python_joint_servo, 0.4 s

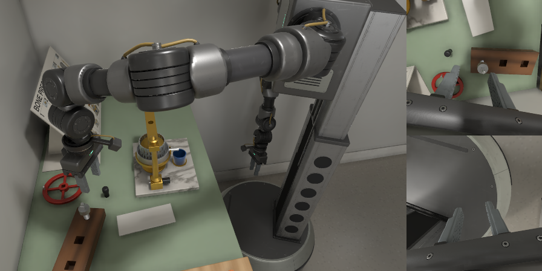R joints 5 7 -117 26 6 -5 -93, 83 -173 397, 3 24 -97, 47 -86 -19, 40. L joints 98 46 -121 72 -67 13 -64, 572 477 941, 0 0 -100, 3 100 0, 51. Torso joints 798. Base. Camera 219 936 1572, 10 -74 -66, -98 -18 6
right.servo_j([0.087, 0.129, -2.034, 0.446, 0.112, -0.091, -1.620])
right.gripper.move(0.040)
left.servo_j([1.707, 0.800, -2.117, 1.251, -1.175, 0.230, -1.125])
left.gripper.move(0.051)
torso.move(0.798)
base.move(0.000, 0.000, 0.000)

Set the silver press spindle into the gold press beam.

right.servo_j([0.087, 0.128, -2.034, 0.443, 0.112, -0.090, -1.620])
left.servo_j([1.590, 0.732, -2.088, 0.983, -1.144, 0.279, -0.951])
